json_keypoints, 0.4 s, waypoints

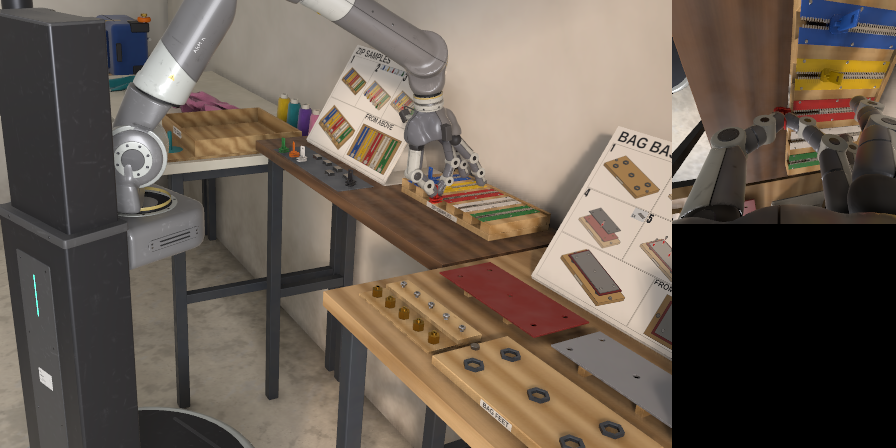R 549 -359 916, 19 -7 -98, 91 -37 20, 0, tips 0 -10 174, 30 94 176, 0 8 178, -30 95 176. Camera -727 -1152 1406, 72 59 -37, 65 -76 5
{"arm": {"points": [527.0, -350.5, 1033.6, 540.4, -355.6, 914.1, 558.5, -363.1, 918.1], "thumb": [0.0, -9.9, 174.4], "index": [30.3, 94.3, 175.9], "middle": [0.0, 8.4, 177.7], "ring": [-30.3, 94.7, 176.1]}}

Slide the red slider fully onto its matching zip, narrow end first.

{"arm": {"points": [532.1, -353.1, 1033.6, 545.5, -358.3, 914.0, 563.6, -365.7, 918.1], "thumb": [0.0, 7.2, 166.3], "index": [30.3, 94.9, 175.8], "middle": [0.0, -25.5, 155.7], "ring": [-30.3, 94.4, 176.2]}}
